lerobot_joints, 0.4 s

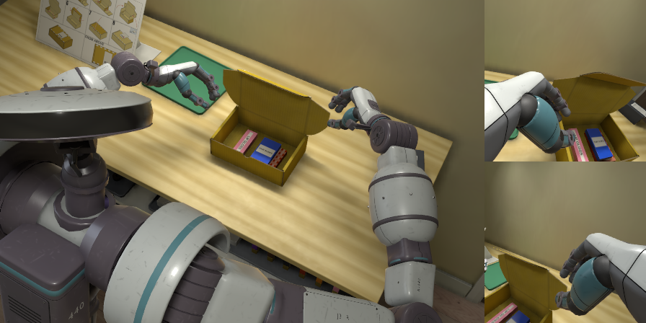R joints 54 52 -35 101 83 -43 15, 759 -201 1082, 10 61 -79, 91 25 31, 29, tips 21 34 153, 30 83 155, 6 83 155. L joints 38 46 -27 104 75 -43 40, 711 169 990, 0 -80 -60, -100 0 0, 28, tips 21 -34 153, 30 -82 154, 6 -82 155. Torso joints 531. Base. Camera -307 -491 2206, 55 29 -78, 50 -87 3
{"right_j1.pos": 53.7, "right_j2.pos": 51.7, "right_j3.pos": -35.2, "right_j4.pos": 100.5, "right_j5.pos": 82.5, "right_j6.pos": -42.6, "right_j7.pos": 14.8, "right_grip.pos": 24, "right_thumb_x.pos": 21.2, "right_thumb_y.pos": 33.6, "right_thumb_z.pos": 153.0, "right_index_x.pos": 30.1, "right_index_y.pos": 82.5, "right_index_z.pos": 154.6, "right_middle_x.pos": 5.6, "right_middle_y.pos": 82.5, "right_middle_z.pos": 154.8, "left_j1.pos": 38.3, "left_j2.pos": 46.2, "left_j3.pos": -27.0, "left_j4.pos": 103.5, "left_j5.pos": 74.5, "left_j6.pos": -43.4, "left_j7.pos": 40.2, "left_grip.pos": 23, "left_thumb_x.pos": 21.4, "left_thumb_y.pos": -33.8, "left_thumb_z.pos": 153.2, "left_index_x.pos": 29.6, "left_index_y.pos": -82.1, "left_index_z.pos": 154.4, "left_middle_x.pos": 5.8, "left_middle_y.pos": -81.9, "left_middle_z.pos": 154.8, "t1.pos": 531.2, "forward.pos": 0.0, "left.pos": 0.0, "turn_left.pos": 0.0}

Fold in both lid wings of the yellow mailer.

{"right_j1.pos": 52.3, "right_j2.pos": 48.1, "right_j3.pos": -33.0, "right_j4.pos": 91.4, "right_j5.pos": 95.0, "right_j6.pos": -44.1, "right_j7.pos": 14.4, "right_grip.pos": 24, "right_thumb_x.pos": 21.1, "right_thumb_y.pos": 33.2, "right_thumb_z.pos": 153.1, "right_index_x.pos": 30.1, "right_index_y.pos": 82.6, "right_index_z.pos": 154.6, "right_middle_x.pos": 5.6, "right_middle_y.pos": 82.5, "right_middle_z.pos": 154.9, "left_j1.pos": 41.4, "left_j2.pos": 45.8, "left_j3.pos": -23.7, "left_j4.pos": 96.6, "left_j5.pos": 86.5, "left_j6.pos": -45.5, "left_j7.pos": 31.5, "left_grip.pos": 23, "left_thumb_x.pos": 21.5, "left_thumb_y.pos": -33.5, "left_thumb_z.pos": 153.2, "left_index_x.pos": 30.5, "left_index_y.pos": -82.0, "left_index_z.pos": 154.4, "left_middle_x.pos": 5.8, "left_middle_y.pos": -82.0, "left_middle_z.pos": 154.8, "t1.pos": 531.1, "forward.pos": 0.1, "left.pos": 0.0, "turn_left.pos": 0.0}
